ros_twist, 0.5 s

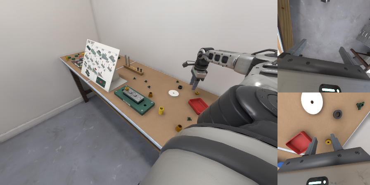R 229 -705 859, 0 0 -100, 57 -82 0, 45. L 449 187 1144, 0 0 -100, 0 100 0, 110. Base. Head -46 40. Camera 99 -61 1266, 53 -55 -64, -72 -70 0

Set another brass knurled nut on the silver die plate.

right_twist: {linear: {x: -0.068, y: -0.067, z: -0.063}, angular: {x: 0.00, y: -0.01, z: 0.76}}
right_gripper: {position: 0.045}
left_twist: {linear: {x: 0.000, y: 0.000, z: 0.000}, angular: {x: 0.00, y: 0.00, z: 0.00}}
left_gripper: {position: 0.110}
cmd_vel: {linear: {x: 0.000, y: 0.000}, angular: {z: 0.000}}
head: {pan: 0.00, tilt: 0.00}
